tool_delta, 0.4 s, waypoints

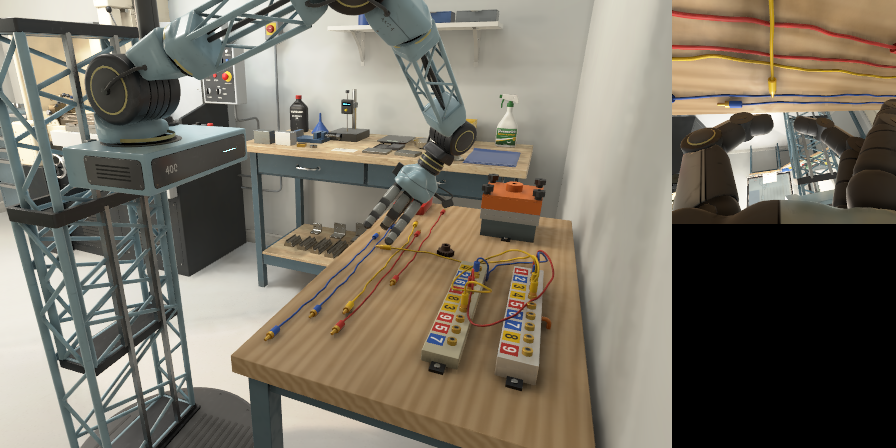R 125 401 1071, -54 84 1, -28 -16 -95, 24, tips 0 -25 158, 30 124 158, 0 23 160, -30 125 156. Base. Camera 1350, 0 35 94, 100 0 0

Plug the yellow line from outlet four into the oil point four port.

R536481552501500501499t500500501i500501500m500501500r500500501
